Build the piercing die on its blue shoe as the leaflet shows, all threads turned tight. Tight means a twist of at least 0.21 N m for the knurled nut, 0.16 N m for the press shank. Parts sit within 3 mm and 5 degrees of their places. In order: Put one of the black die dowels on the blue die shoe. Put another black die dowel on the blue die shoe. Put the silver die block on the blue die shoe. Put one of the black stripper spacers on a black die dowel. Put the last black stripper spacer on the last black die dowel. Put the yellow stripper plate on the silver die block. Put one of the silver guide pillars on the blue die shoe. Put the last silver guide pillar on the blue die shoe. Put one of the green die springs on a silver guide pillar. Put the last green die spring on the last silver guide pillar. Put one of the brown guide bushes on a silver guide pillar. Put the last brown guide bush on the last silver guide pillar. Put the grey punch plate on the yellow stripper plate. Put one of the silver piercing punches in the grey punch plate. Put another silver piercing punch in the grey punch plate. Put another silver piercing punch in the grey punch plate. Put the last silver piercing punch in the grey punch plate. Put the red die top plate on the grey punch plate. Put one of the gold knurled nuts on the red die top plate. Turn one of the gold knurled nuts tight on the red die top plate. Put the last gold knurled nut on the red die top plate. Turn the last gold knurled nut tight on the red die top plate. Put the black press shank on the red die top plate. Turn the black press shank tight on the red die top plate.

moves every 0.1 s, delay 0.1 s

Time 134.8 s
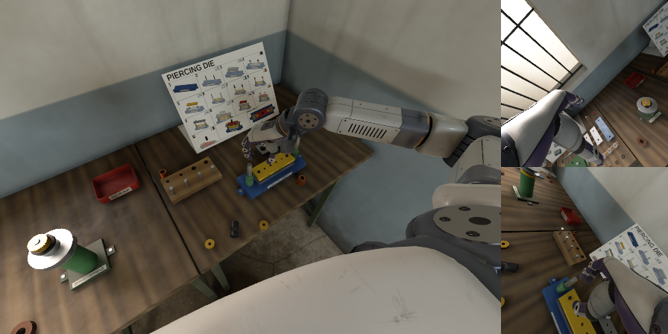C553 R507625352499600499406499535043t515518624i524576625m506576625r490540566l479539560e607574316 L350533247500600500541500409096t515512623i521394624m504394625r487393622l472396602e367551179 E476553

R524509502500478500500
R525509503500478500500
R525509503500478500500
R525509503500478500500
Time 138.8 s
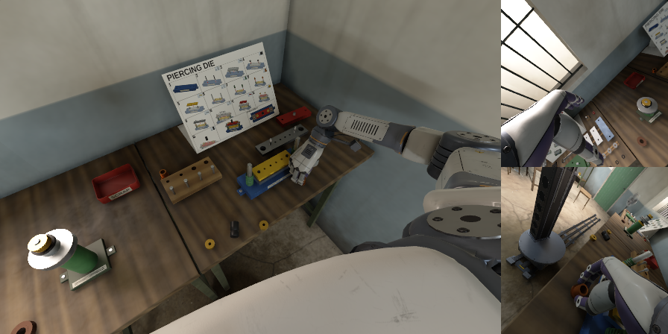C553 R544659356500600500429500429019t515528625i524563626m506561626r490540566l479539560e603582316 L350533247500600500541500409096t515512623i521394624m504394625r487393622l472396602e367552179 E476553

Rl501500497
R500498500t501509498i500496499m500496499r500500497
R500487500i499495498m500495498r500500497l501501497
R500473500r500500497
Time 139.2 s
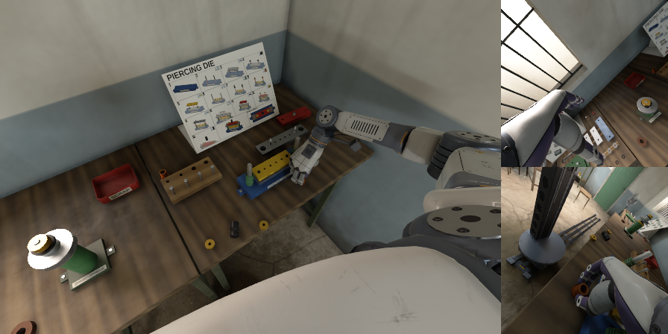C553 R544659356500600500429500429017t515530624i524563625m506562625r490540563l479539557e603582316 L350533247500600500541500409096t515512623i521394624m504394625r487393622l472396602e367552179 E476553

R499458501i499495499r500500497l500500498
R499449502t501509497r500500497l500500498
R498446507500501500500t501511497l500500498
R497448515499503500500i499494498m500495498r500501497l500501498
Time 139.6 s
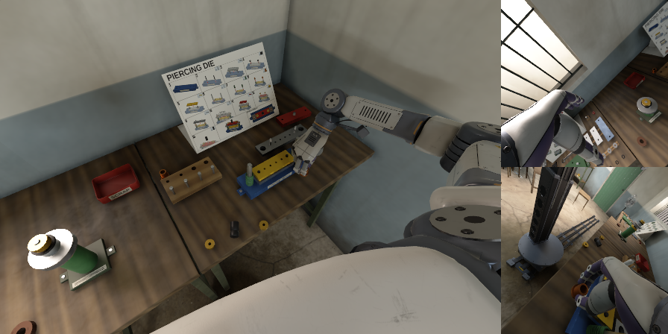C553 R544643357500600500429500430017t515530624i524562626m506561625r490540559l479540554e606577315 L350533247500600500541500409096t515512623i521394624m504394625r487393622l472396602e367552179 E476553

R494455527499506500500l500501498
R492462537499508500500e483494518
R491470544500509500500t502511497r499501499l500501499
R491477544500509500500
